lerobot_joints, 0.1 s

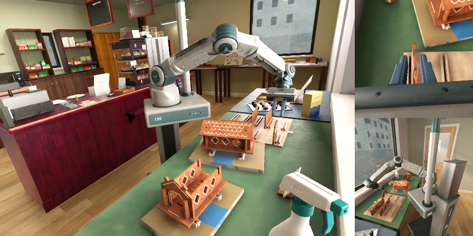R joints -38 64 50 84 101 -97 150, 404 442 120, 52 -48 -71, -67 -74 1, 20. Torso joints 494. Base. Camera 1108 -105 431, -93 14 -34, 18 98 -10
{"j1.pos": -38.1, "j2.pos": 64.5, "j3.pos": 50.0, "j4.pos": 83.6, "j5.pos": 101.1, "j6.pos": -96.8, "j7.pos": 149.6, "grip.pos": 19, "t1.pos": 494.0, "forward.pos": 0.0, "left.pos": 0.0, "turn_left.pos": 0.0}

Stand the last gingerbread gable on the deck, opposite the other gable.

{"j1.pos": -37.6, "j2.pos": 65.2, "j3.pos": 49.4, "j4.pos": 84.2, "j5.pos": 100.3, "j6.pos": -95.5, "j7.pos": 150.5, "grip.pos": 19, "t1.pos": 494.0, "forward.pos": 0.0, "left.pos": 0.0, "turn_left.pos": 0.0}
